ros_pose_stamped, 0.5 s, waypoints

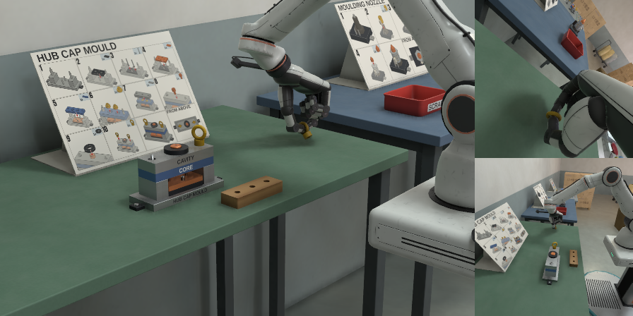R 616 -198 26, -17 -1 -98, -14 -99 3, 0, tips 25 54 155, 27 76 157, 9 62 94, -14 59 84, -30 57 76. Base. Camera -550 1365 608, 63 -71 -32, -75 -67 -1
pose: {position: {x: 0.6162, y: -0.1977, z: 0.0260}, orientation: {x: 0.994, y: -0.072, z: -0.086, w: 0.009}}
gripper: {position: 0.0000}
thumb: {thumb_x: 0.0246, thumb_y: 0.0537, thumb_z: 0.1548}
index: {index_x: 0.0265, index_y: 0.0765, index_z: 0.1572}
middle: {middle_x: 0.0095, middle_y: 0.0622, middle_z: 0.0945}
ring: {ring_x: -0.0140, ring_y: 0.0594, ring_z: 0.0839}
little: {little_x: -0.0305, little_y: 0.0574, little_z: 0.0760}
base: {forward: 0.0000, left: 0.0000, turn_left: 0.000}

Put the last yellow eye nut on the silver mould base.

pose: {position: {x: 0.6201, y: -0.2001, z: 0.0256}, orientation: {x: 0.991, y: -0.078, z: 0.102, w: 0.025}}
thumb: {thumb_x: 0.0252, thumb_y: 0.0578, thumb_z: 0.1529}
index: {index_x: 0.0269, index_y: 0.0730, index_z: 0.1552}
middle: {middle_x: 0.0094, middle_y: 0.0625, middle_z: 0.0951}
ring: {ring_x: -0.0142, ring_y: 0.0598, ring_z: 0.0838}
little: {little_x: -0.0298, little_y: 0.0574, little_z: 0.0759}
base: {forward: 0.0000, left: 0.0001, turn_left: 0.000}
